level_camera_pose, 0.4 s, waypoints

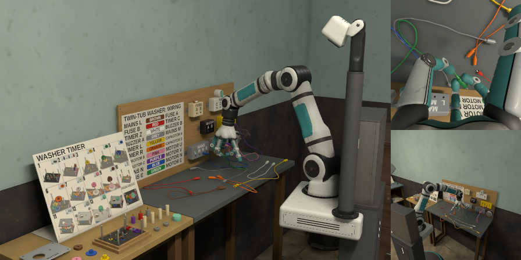R 131 627 2193, -13 99 -3, -95 -14 -29, 20, tips 0 -17 133, 113 -36 129, 11 14 133, -11 14 133, -112 -36 130. Base. Camera 721, 0 22 97, 100 0 0
R533657798487599497405486471020t500500500i500500500m500500500r500500500l500500500 B500500500

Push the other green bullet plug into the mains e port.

R538648807465594507408465515005t500500499m491497495r509499496l498499498
